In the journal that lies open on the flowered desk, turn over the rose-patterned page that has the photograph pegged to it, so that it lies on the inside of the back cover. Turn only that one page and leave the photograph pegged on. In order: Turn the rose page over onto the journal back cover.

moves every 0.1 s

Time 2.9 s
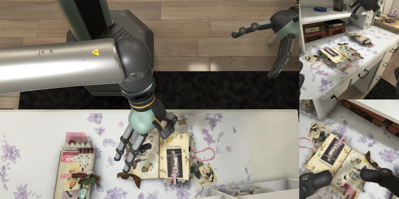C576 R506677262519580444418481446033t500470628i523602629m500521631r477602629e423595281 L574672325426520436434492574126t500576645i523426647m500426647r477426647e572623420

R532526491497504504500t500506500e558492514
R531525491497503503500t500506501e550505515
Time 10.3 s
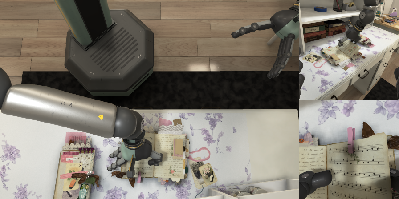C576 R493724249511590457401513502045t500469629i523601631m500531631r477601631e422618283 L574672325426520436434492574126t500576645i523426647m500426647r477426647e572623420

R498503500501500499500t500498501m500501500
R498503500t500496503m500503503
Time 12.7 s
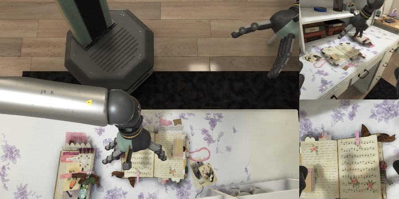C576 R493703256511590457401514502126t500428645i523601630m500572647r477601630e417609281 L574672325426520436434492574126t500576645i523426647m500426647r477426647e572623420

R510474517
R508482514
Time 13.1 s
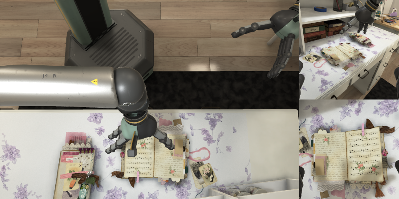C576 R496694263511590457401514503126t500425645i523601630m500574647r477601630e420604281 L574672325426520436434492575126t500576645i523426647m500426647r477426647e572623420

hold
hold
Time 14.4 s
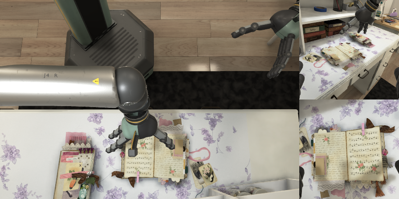C576 R496694263511590458401513503126t500425645i523602630m500574647r477602630e421604281 L574672325426520436434492574126t500576645i523426647m500426647r477426647e572623420

done
